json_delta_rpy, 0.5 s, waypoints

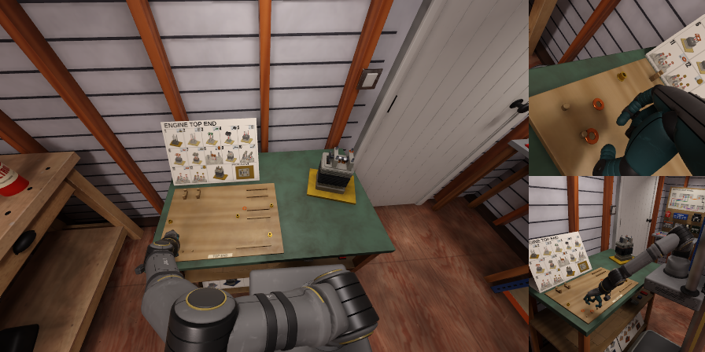R 301 465 31, 0 -1 -100, 96 28 0, 16, tips 14 19 90, 14 60 92, 5 37 62. Base. Camera 16 155 745, 65 -4 -76, -6 -100 0

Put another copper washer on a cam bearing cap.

{"arm": {"position": {"x": -1.9, "y": 9.8, "z": -24.6}, "rotation": {"roll": 0.1, "pitch": 0.0, "yaw": 0.1}, "grip": 0.21, "thumb": {"thumb_x": 0.1, "thumb_y": -0.7, "thumb_z": 0.0}, "index": {"index_x": -0.8, "index_y": -0.3, "index_z": -0.1}, "middle": {"middle_x": 0.0, "middle_y": 0.0, "middle_z": 0.1}}, "base": {"forward": -0.1, "left": 0.2, "turn_left": 0.0}}
